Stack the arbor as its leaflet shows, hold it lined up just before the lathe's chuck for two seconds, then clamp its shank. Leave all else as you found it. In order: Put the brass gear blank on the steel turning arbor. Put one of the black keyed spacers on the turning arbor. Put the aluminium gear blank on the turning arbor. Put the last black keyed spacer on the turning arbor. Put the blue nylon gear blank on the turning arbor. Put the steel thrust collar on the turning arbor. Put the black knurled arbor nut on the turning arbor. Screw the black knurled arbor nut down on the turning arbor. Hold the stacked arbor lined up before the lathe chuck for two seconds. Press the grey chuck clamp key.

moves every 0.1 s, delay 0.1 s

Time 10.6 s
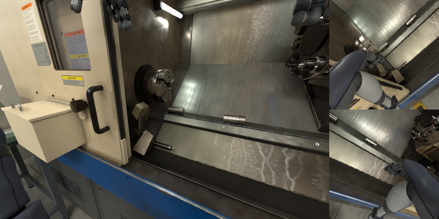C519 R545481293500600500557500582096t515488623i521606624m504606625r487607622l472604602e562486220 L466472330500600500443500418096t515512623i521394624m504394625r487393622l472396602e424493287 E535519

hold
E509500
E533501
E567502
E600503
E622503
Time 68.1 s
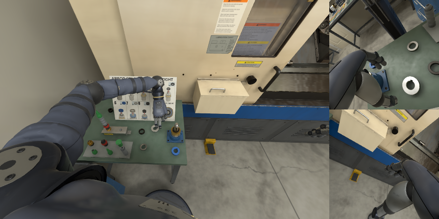C550 R618588283500600500520500598096t515488623i521606624m504606625r487607622l472604602e629581192 L488648351501600500483500599073t515497624i524409625m506410625r490460566l478461559e430575332 E522550

L490532505500482500500
L496521502500489499500
L499509500
L500502499501499500500
hold
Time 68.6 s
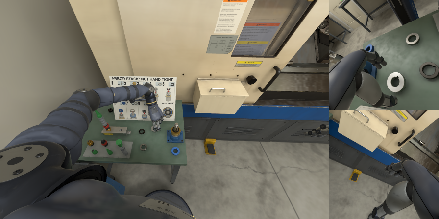C550 R618589283500600500520500598096t515488623i521606624m504606625r487607622l472604602e629581192 L484660353501600500461500592073t515497624i524409625m506410625r490460566l478461559e425582328 E522550

hold
L500510500t500498500i500502500m500501500
L499521500500500501500t500492500i500505500m500504499r500500499l501500499
L499522499t500498500i500502500m500501500r500500501l501500500
L500517499r500500501e508504501
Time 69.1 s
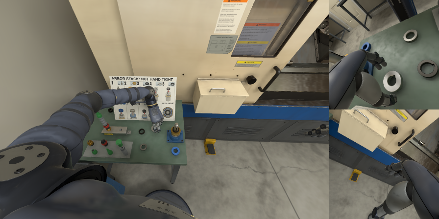C550 R618588283500600500520500598096t515488623i521606624m504606625r487607622l472604602e629581192 L483666353500600500460500592066t515493625i524413625m506412625r490460565l479461559e427584328 E522550

L500514500500500500500m500499500l500500501e507504500
L500512500e506506499
R500500500 L500507499
hold
L500500500
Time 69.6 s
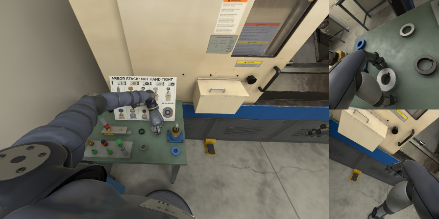C550 R618588283500600500520500598096t515488623i521606624m504606625r487607622l472604602e629581192 L483671352500600500461500592068t515495624i524412625m506411625r490460567l479461560e430587327 E522550

hold
Lt500496500i500505500m500504500
Li500506500m500505500
Lt500495500i500505500m500505500
Lt500496500i500505500m500505500
Lt500496500i500505500m500505500
Lt500496500i500505500m500505500
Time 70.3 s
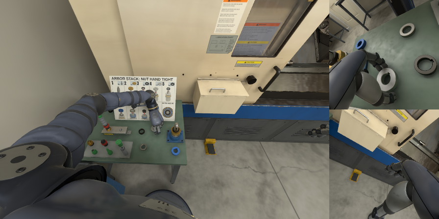C550 R618588283500600500520500598096t515488623i521606624m504606625r487607622l472604602e629581192 L483671353500600500461500592057t515490625i524419625m506417625r490460567l479461560e430587327 E522550

Lt500496500i500505500m500504500
Lt500496500i500505500m500504500
Lt500501500i500499500m500504500
Li500499500m500504500
Lt500495500i499503500m500501500r500500499l500500499
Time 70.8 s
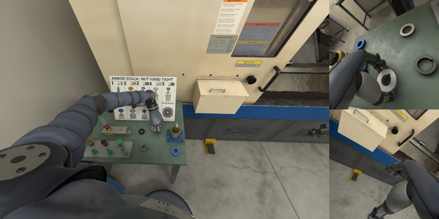C550 R618588283500600500520500598096t515488623i521606624m504606625r487607622l472604602e629581192 L483671353500600500461500592049t515488625i524423625m506424625r490460567l479461560e430587327 E522550

Lt501487498i499507499m500503499r500500497l500500498
Lt501481497i499509499m500505498l500500497
Lt501482497m500507498r500500497l501500497
Lt501482497i499511498m500509498r500500497
Lr500500497l501499498
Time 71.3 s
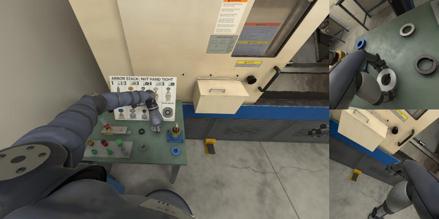C550 R618588283500600500520500598096t515488623i521606624m504606625r487607622l472604602e629581192 L483671353500600500461500592046t515485624i524424625m506424625r490460563l479461556e430587327 E522550

Lr500500497l500500498
Lm500508498r500500497l500500498
hold
L500498500r500499497l500499498
L500488500
L500476500500499500500
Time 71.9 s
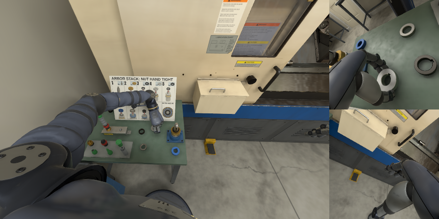C550 R618588283500600500520500598096t515488623i521606624m504606625r487607622l472604602e629581192 L483671352500600500461500592046t515485624i524424625m506425625r491460558l479460553e430587327 E522550

L500466500500495500500r499499499l500499499
L500459500500492500500
L499452500500489500500e475476500
L500448499500487500500r500498499e475474499
L502448498499486500500e477477497
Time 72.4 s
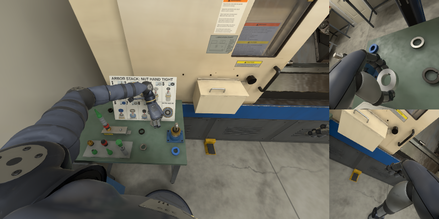C550 R618588283500600500520500598096t515488623i521606624m504606625r487607622l472604602e629581192 L483652353500600501451499587046t515485624i524424625m506425625r490459556l478458552e420578328 E522550

L507450497499485499500e480479496
L519457492500484499500
L531467486500482500500
L541484482499483500500
L546497481499485500500
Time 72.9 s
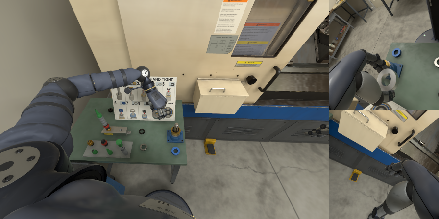C550 R618588283500600500520500598096t515488623i521606624m504606625r487607622l472604602e629581192 L491629349500600501428499569046t515485624i524424625m506425625r490457556l478458551e412568326 E522550

L545506481499487500500
L541507483500488499500e518504507
L533506486500490499500e515501506
L523503489500493500500
L512502494
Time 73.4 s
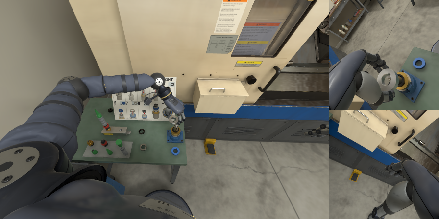C550 R618589283500600500520500598096t515488623i521606624m504606625r487607622l472604602e629581192 L513630340500600500413500550046t515485624i524424625m506425625r490457556l478458551e420570330 E522550

hold
L500500500501500499500
hold
L499500500
hold
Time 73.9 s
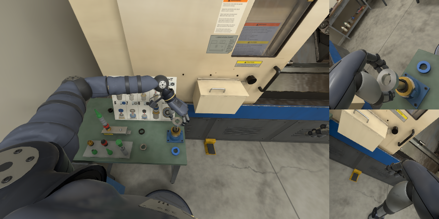C550 R618588283500600500520500598096t515488623i521606624m504606625r487607622l472604602e629581192 L517630339500600501412500547046t515485624i524424625m506425625r490457556l478458551e422570331 E522550

L500500500
L500504500
L499512500499500500500
L498516500
L499514501
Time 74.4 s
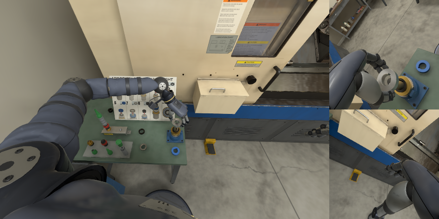C550 R618588283500600500520500598096t515488623i521606624m504606625r487607622l472604602e629581192 L516634339500600500412500548046t515485624i524424625m506425625r490457556l478458551e422572330 E522550

L500511500
L500510500
L500510500
L500511500
L500514500
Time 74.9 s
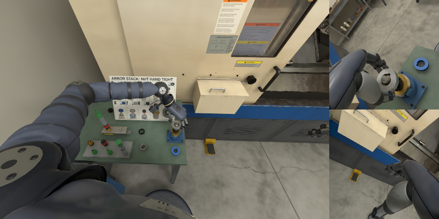C550 R618589283500600500520500598096t515488623i521606624m504606625r487607622l472604602e629581192 L516640339500600500412500548045t515485624i524424625m506425625r490457556l478458551e423575330 E522550

L499517500
L499517500500499500500
L499515500
L499510500
hold
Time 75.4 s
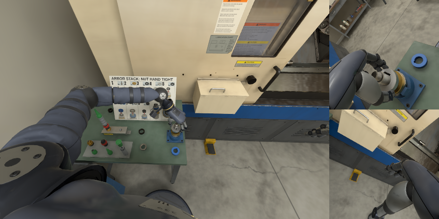C550 R618589283500600500520500598096t515488623i521606624m504606625r487607622l472604602e628581192 L516648339500600500412500547045t514485624i524424625m506425625r490457556l478458551e424579329 E522550

hold
L499500500
hold
Lt501491499i500505499m500504499
Lt500499500i500500501m500501500
Lt500502500i500499500m500499500
Lt500503500i500498500m500498500
L500500500t500504500i500497500m500497500
Lt500507500i500492500m500492500r500501502l500501502
Lt501505500m500492500r500503503l500502504
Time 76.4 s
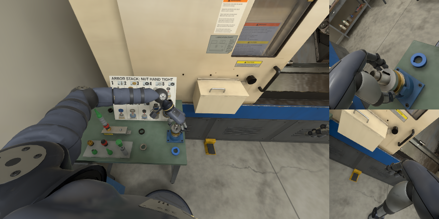C550 R618588283500600500520500598096t515488623i521606624m504606625r487607622l472604602e629581192 L516649339500600500412500547052t514488624i524421626m506421625r490457556l478458551e424579329 E522550

Lr500501505l500501503
Lr500501503l501502503
Li499499500r500500502l501502503
Lr500500502l501501503
Lr500500502
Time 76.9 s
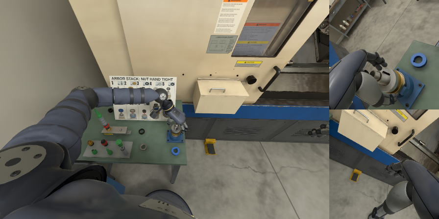C550 R618588283500600500520500598096t515488623i521606624m504606625r487607622l472604602e629581192 L516649339500600500412500547065t515493624i524414626m506413625r490459561l479462557e424579329 E522550

L500492500r500500502e499493502
L500480500r500500502l500500501e496487503
L500468500r500500502
L499460499500501500500r500500502l500499501
L487464501500507500500
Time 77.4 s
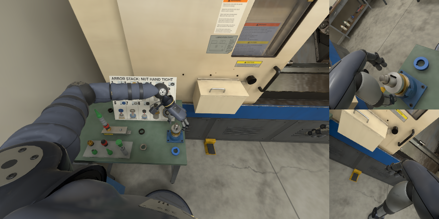C550 R618589283500600500520500598096t515488623i521606624m504606625r487607622l472604602e629581192 L516639339500600500412500547065t515493624i523413626m506413625r490459565l478462559e423575330 E522550

L469480505500517501500
L453495508500524501500
L447502509499528500500e483495494
L444505509499530500500e485495494
L444505509500531500500e488496495
